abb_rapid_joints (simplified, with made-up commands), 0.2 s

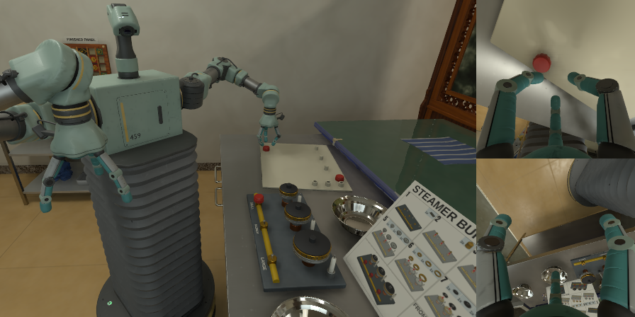R joints 107 56 -75 122 -119 140 108, 367 -264 316, 0 0 -100, 0 100 0, 142, tips 0 -82 147, 71 41 147, -71 41 147. L joints 79 126 -101 109 -113 82 -19, 92 636 73, 0 -1 -100, 93 38 0, 46, tips 0 31 147, 26 -15 147, -27 -16 146. Torso joints 352. Base. Camera 919 -395 641, -63 63 -45, 70 72 2
T_ROB_R: MoveAbsJ [107.2,55.7,-75.1,121.7,-118.9,139.6,107.9], v10, fine, tool0;
T_ROB_R: g_MoveTo 142.1;
T_ROB_R: Set_thumb [0.0,-81.8,146.7];
T_ROB_R: Set_index [70.7,40.8,146.7];
T_ROB_R: Set_middle [-70.7,40.8,146.7];
T_ROB_L: MoveAbsJ [78.6,126.2,-100.5,109.1,-113.0,81.7,-19.1], v10, fine, tool0;
T_ROB_L: g_MoveTo 45.6;
T_ROB_L: Set_thumb [0.0,30.7,146.6];
T_ROB_L: Set_index [26.3,-15.5,146.6];
T_ROB_L: Set_middle [-26.9,-15.8,146.4];
Set_torso [352.2];
Set_base [0.0,0.0,0.0];

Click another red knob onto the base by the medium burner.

T_ROB_R: MoveAbsJ [107.1,55.7,-75.1,121.8,-118.9,139.5,107.9], v10, fine, tool0;
T_ROB_L: MoveAbsJ [78.6,127.4,-101.8,104.1,-111.0,80.4,-25.3], v150, fine, tool0;
T_ROB_L: g_MoveTo 45.9;
T_ROB_L: Set_thumb [0.0,30.2,146.6];
T_ROB_L: Set_index [26.7,-15.6,146.7];
T_ROB_L: Set_middle [-26.5,-15.5,146.4];
Set_torso [353.3];
